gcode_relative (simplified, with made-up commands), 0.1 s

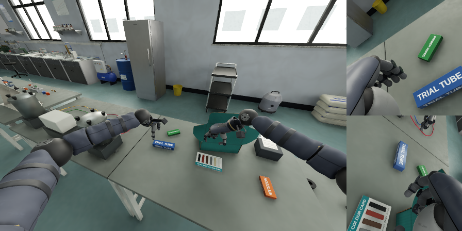R 590 -189 182, -1 0 -100, 40 92 0, 35, tips 16 16 107, 15 88 124, 6 44 75, -10 40 66, -21 39 60. L 665 147 165, 0 1 -100, -99 14 0, 73, tips 15 -4 125, 21 -91 126, 4 -93 125, -12 -93 121, -28 -93 108. Base. Head 4 35. Camera 138 5 666, 82 5 -57, 6 -100 0

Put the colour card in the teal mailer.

T1 G91 G1 X1.8 Y-0.6 Z-22.6 A0.0 B0.1 C2.3 S28.5
T1 M100 (index) 0.5 -4.5 -4.2
T1 M100 (little) -0.2 0.0 -1.2
T2 G91 G1 X7.2 Y-6.9 Z-15.6 A0.1 B-0.2 C-0.5 S69.3
T2 M100 (thumb) 0.0 -5.7 0.0
T2 M100 (index) 0.0 2.9 0.4
T2 M100 (middle) 0.0 2.4 0.0
T2 M100 (ring) 0.0 1.4 0.0
